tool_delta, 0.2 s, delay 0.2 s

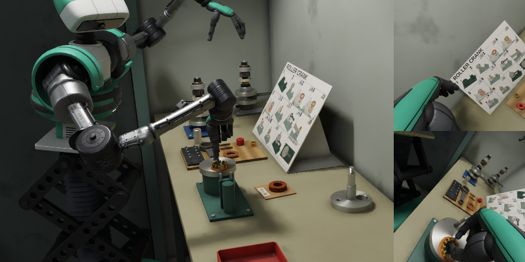R 11 517 1336, -1 100 3, -8 -3 100, 5, tips 15 32 124, 15 62 125, 6 43 72, -10 40 65, -21 39 59. L 83 276 1859, 0 100 -1, -99 0 11, 96, tips 15 12 123, 21 -106 124, 4 -106 125, -13 -107 122, -28 -104 102. Base. Camera 660, -3 32 95, 100 8 0

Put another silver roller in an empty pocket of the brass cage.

R537574507499499535501t500501500i500500500m500500502r500500500l500500500 L500501500 B500500500
